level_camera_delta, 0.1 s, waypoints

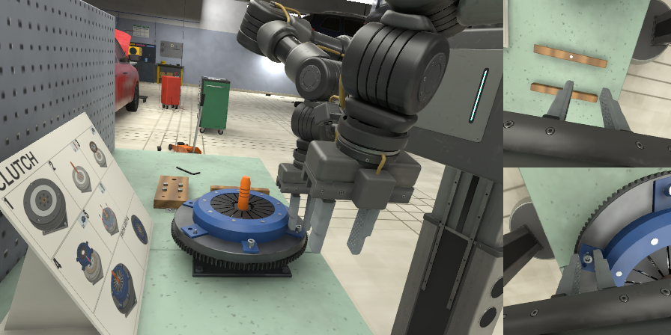R 134 301 640, 0 100 0, -99 0 -16, 20. L 126 194 373, -3 98 18, 99 1 15, 40. Base. Camera 406, 3 29 96, 99 -12 0

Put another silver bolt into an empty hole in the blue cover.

R500487500500501500501 L500499500 B500500500
